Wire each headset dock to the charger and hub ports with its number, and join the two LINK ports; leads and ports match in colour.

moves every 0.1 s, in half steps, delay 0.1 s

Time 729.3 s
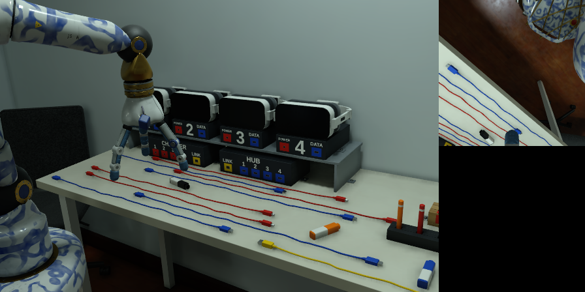C519 R459586477500600500405500530142t500418647i571541647m429541647e387508441

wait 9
R499500502
R499504508t500506500i495497500m505497500
R499506516t500512500i490494500m510494500
Ri490494500m510494500
Rt500509499i491495499m509495499
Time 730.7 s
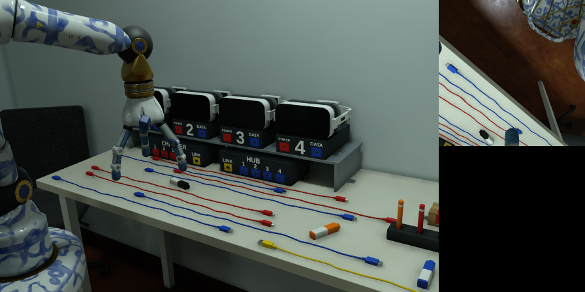C519 R459586479500600500405500530131t500427647i564537647m436537647e387508442

R500500500t500506500i491495500m509495500
Rt500506500i490495500m510495500
Rt500506500i490494500m510494500
R499500502t500507500i490494500m510494500
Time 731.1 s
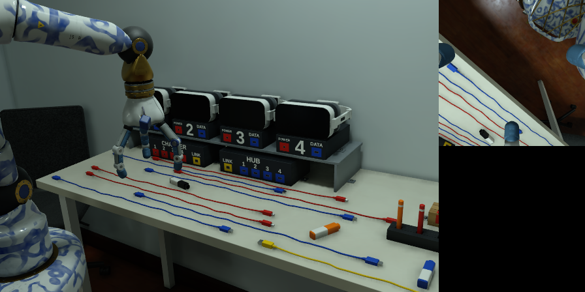C519 R459587479500600500405500530109t500435647i553531647m447531647e387508442

R501502515503504499500t500507500i490494500m510494500
R502504539508512496500t500508500i490494500m510494500
R504508566515520492500t500508500i490494500m510494500
R504510592524530491500t500509500i490494500m510494500e498496525
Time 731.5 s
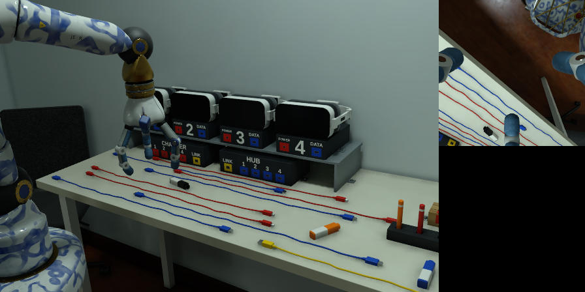C519 R459587485502600504407501536085t500444647i541524647m459524647e388507444

R501512618530540493500t500509500i489494500m511494500e500494534
R497514640537550495500t500509500i489494500m511494500e502494539
R492518655544560500500t500512500i489494500m511494500e503494541
R485518661550570508500t500512500i490494500m510494500e507496544
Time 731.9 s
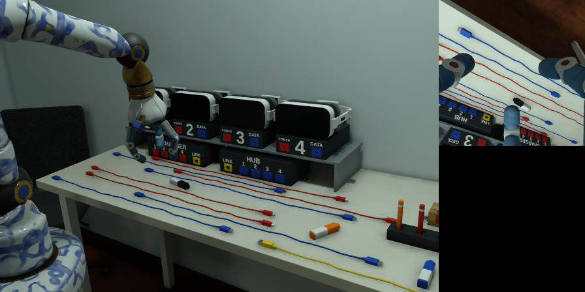C519 R459590513511596524423493563059t500455647i529517647m471517647e388506453

R479520668556580516500t500512500i495497500m505497500e507498549
R476524656560588524500t500512500i496498500m504498500e509500551
R475528641561596532500t500505499i496498498m504498498
R474532618560600541500t500512496i483490492m517490492
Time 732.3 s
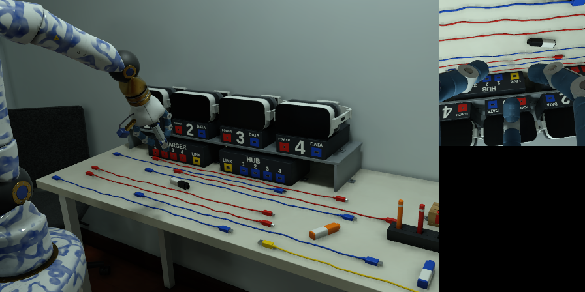C519 R455595548523583550476455586038t500470647i522513647m478513647e391506465

R476538593561602545500t500503500i500499500m500499500
R479542565559606546500t500503501
R484544535555604545500t500498502i505503503m495503503e520510542
R490544511553604543500t500501501i504503502m496503502e526512538
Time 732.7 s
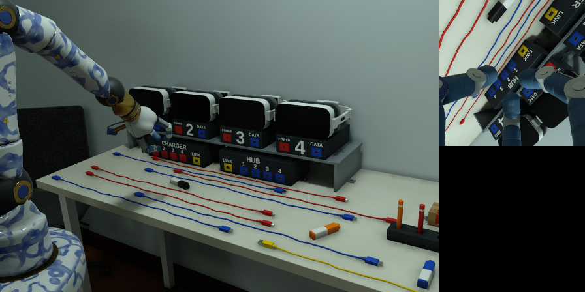C519 R451605567541570558553430548030t500475646i519510646m481510646e394508477

R499538489551600536500e524512537
R500532473546592528500m498501500e518510535
R505522459540584519500e518510529
R508512456536576512500e515510524
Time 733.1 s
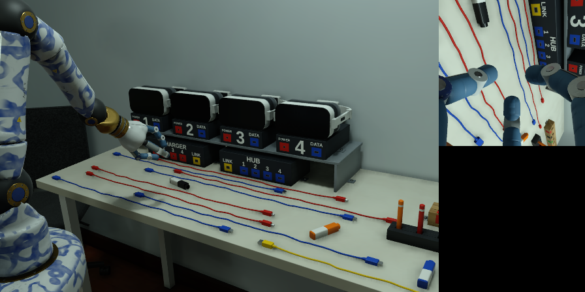C519 R451612563563564545577443472032t500476647i521512647m479512647e399510484

R506508456532566506500e514510521
R502504461523552501500e511508518
R502500469517536499500e508506513
R502498482511522497500e506504508
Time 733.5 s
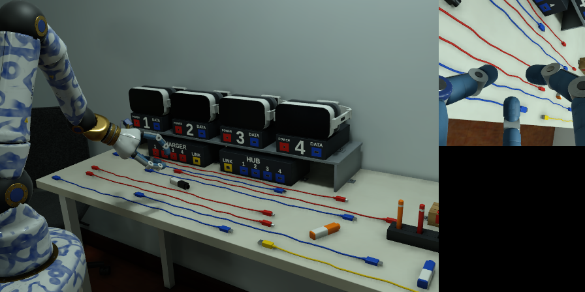C519 R453614553577559526557457430032t500476647i521512647m479512646e401512488

R501498492504512499500
hold
R500500500
hold
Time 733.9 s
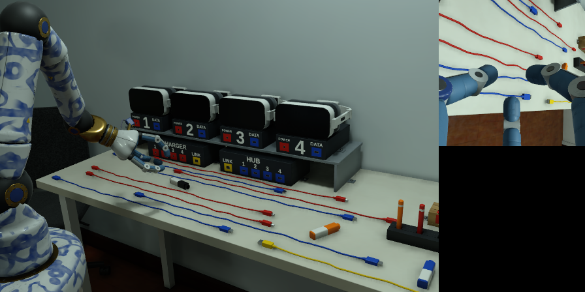C519 R453613551579558522551459424033t500476647i521512647m479512646e402512488

hold
R500496500
R500484500e500484500
R500466500e501466503
R500454500e500456500
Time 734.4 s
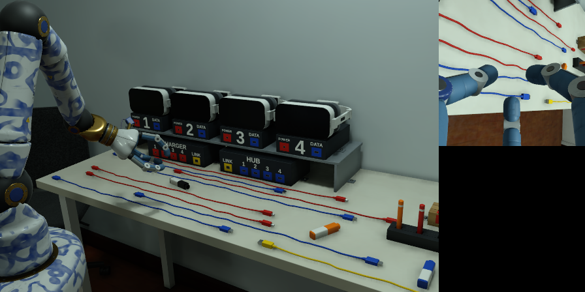C519 R453611551579558522551459424033t500476647i521512647m479512646e401508488

R500448500e496454492
R500450500e496456494
R501456498e498458499
R500460500e501460503
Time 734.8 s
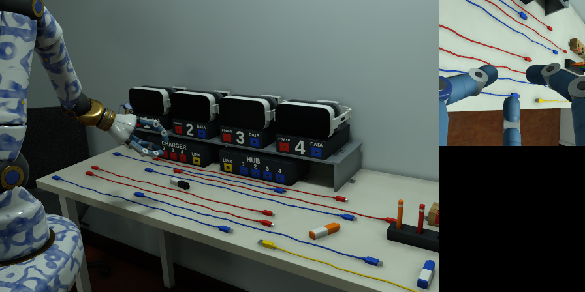C519 R453600551579558522551459424033t500476647i521512647m479512646e401498487

R500462500e503460503
R500470500e507464511
Re505480510
hold
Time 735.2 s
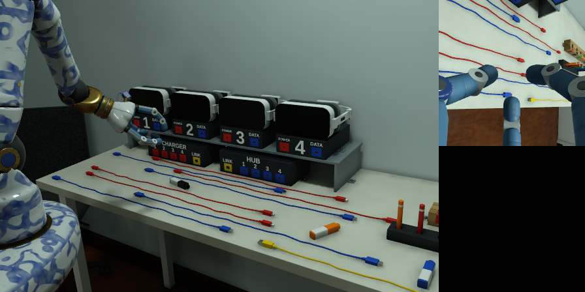C519 R453593551579558522551459424033t500476647i521512647m479512646e402491488

R500498500
hold
hold
hold
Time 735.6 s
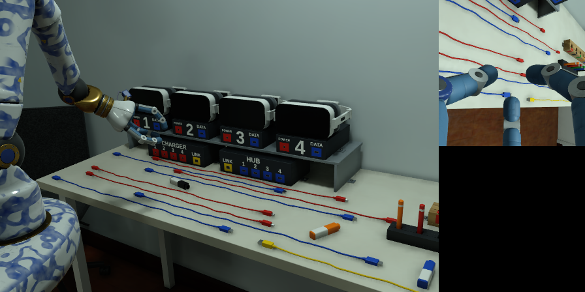C519 R453593551579558522551459424033t500476647i521512647m479512646e401491488

B504497495
B512492486
B520485475
R503502503500500500500 B527479465
